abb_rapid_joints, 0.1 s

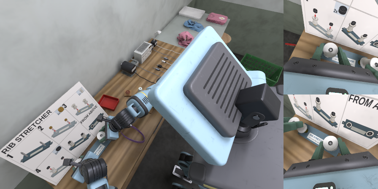R joints 94 8 -75 88 -141 69 45, 598 86 79, 55 35 -76, 54 -84 1, 44. L joints 72 39 -44 107 -149 81 44, 622 244 83, 66 -1 -75, -2 -100 0, 44. Torso joints 408. Base. Camera 293 268 827, 23 -55 -80, -92 -39 0
T_ROB_R: MoveAbsJ [93.7,8.4,-75.2,87.7,-141.4,69.5,44.5], vmax, fine, tool0;
T_ROB_R: g_MoveTo 44.3;
T_ROB_L: MoveAbsJ [72.1,39.5,-44.3,106.9,-148.6,81.3,44.2], vmax, fine, tool0;
T_ROB_L: g_MoveTo 44.2;
Set_torso [408.2];
Set_base [0.0,0.0,0.0];

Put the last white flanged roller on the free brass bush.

T_ROB_R: MoveAbsJ [92.6,8.5,-75.7,87.2,-142.5,68.3,44.7], vmax, fine, tool0;
T_ROB_R: g_MoveTo 38.6;
T_ROB_L: MoveAbsJ [71.0,39.4,-44.6,106.3,-149.6,79.8,44.4], vmax, fine, tool0;
T_ROB_L: g_MoveTo 38.5;
Set_base [-0.2,-0.2,0.0];
